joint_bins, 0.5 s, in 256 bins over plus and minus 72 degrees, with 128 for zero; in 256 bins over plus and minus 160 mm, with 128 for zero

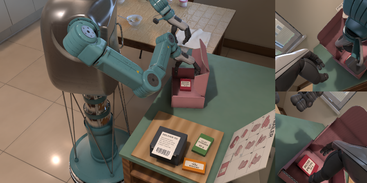R joints 54 3 -75 93 10 -92 76, 464 53 887, 2 0 -100, 100 0 2, 79, tips 15 0 125, 21 94 125, 4 94 126. L joints 57 56 -63 136 35 -81 62, 432 186 991, 7 -1 -100, -98 18 -7, 22, tips 16 -28 124, 21 -66 125, 5 -65 125. Torso joints 346. Base. Camera 345 -1098 1780, -8 74 -66, 100 9 -2

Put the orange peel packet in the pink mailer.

121 159 130 173 130 115 131 210 128 128 128 128 128 128 128 128 128 128 128 128 128 128 128 128 58 128 128 128 128 128 128 128 128 128 128 128 128 128
